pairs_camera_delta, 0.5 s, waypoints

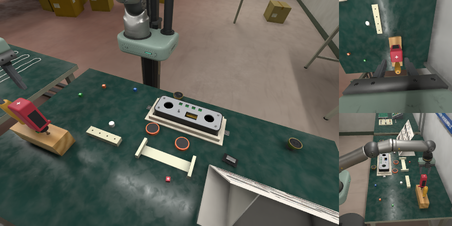R -411 -55 399, -7 65 76, -35 69 -63, 50. Base. Camera 550, 6 -65 -76

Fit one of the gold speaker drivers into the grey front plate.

position x=+2 y=-7 z=-8 rotation rx=+0.1 ry=+0.0 rz=+0.0 | base forward=+0 left=+0 turn_left=+0.0
